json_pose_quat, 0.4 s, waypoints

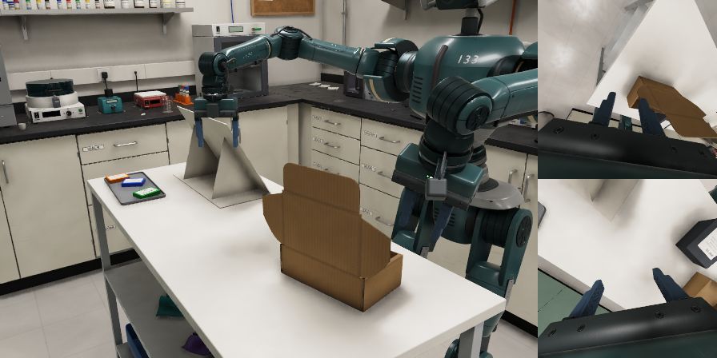R 535 -400 246, 0 -1 -100, -73 68 0, 85. L 579 287 250, -15 -30 -94, 32 -92 24, 40. Base. Camera 1158 684 555, -56 -77 -32, -80 60 -3
{"right": {"position": [0.535, -0.400, 0.246], "rotation": [0.003, 0.399, -0.917, 0.004], "gripper": 0.085}, "left": {"position": [0.579, 0.287, 0.250], "rotation": [0.137, 0.974, 0.152, -0.100], "gripper": 0.040}, "base": [0.000, 0.000, 0.000]}

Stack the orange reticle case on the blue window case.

{"right": {"position": [0.535, -0.401, 0.246]}, "left": {"position": [0.579, 0.286, 0.250]}, "base": [-0.013, -0.029, 0.026]}
